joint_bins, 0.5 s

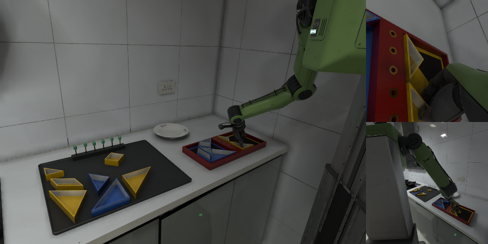R joints -21 34 81 -83 87, 165 -489 31, -41 6 -91, 0 -100 -7, 6, tips 15 37 125, 24 57 125, 6 57 126, -10 43 56. Torso joints 909. Base. Camera 378 600 550, 8 -93 -36, -99 -11 6

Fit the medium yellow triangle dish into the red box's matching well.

128 128 128 128 128 38 128 127 128 128 131 128 128 129 128 128 127 135 128 128 128 128
